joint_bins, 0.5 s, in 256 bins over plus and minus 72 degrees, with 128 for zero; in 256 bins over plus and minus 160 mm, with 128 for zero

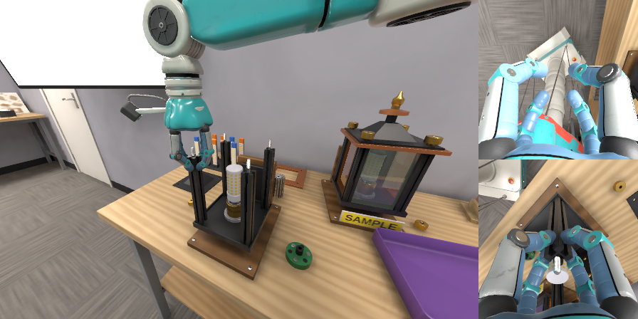R joints 93 13 -82 67 94 -82 106, 470 43 984, 1 0 -100, 83 -56 1, 11, tips 0 -12 122, 12 0 123, 0 12 123, -13 0 122. L joints 64 94 -34 138 -62 100 75, 271 330 1142, -1 2 -100, 98 17 0, 35, tips 0 24 123, 24 0 123, 0 -25 123, -24 0 123. Torso joints 497. Base. Head -7 24. Camera 168 -11 1125, 91 -11 -41, -12 -99 0

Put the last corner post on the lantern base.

127 127 128 127 127 129 128 0 128 128 128 128 128 128 128 128 128 128 129 129 128 128 128 128 128 128 128 72 128 128 128 128 128 128 128 128 128 128 128 128 128 128 128 128 128 128
